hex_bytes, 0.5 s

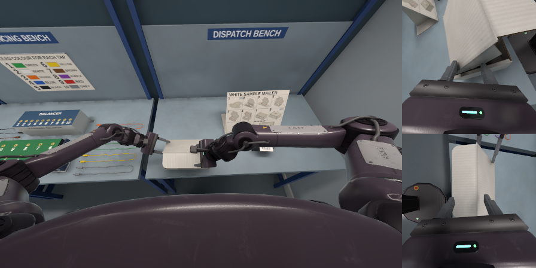R -21 582 242, -50 84 22, -8 -30 95, 70. L -198 680 336, 71 70 10, -27 40 -87, 56. Base. Camera 791, 0 85 53, 100 0 0

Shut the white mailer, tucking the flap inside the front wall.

81C861AEC7EC7378CA5CA7FE8017FF8008008007E38017FF7FE
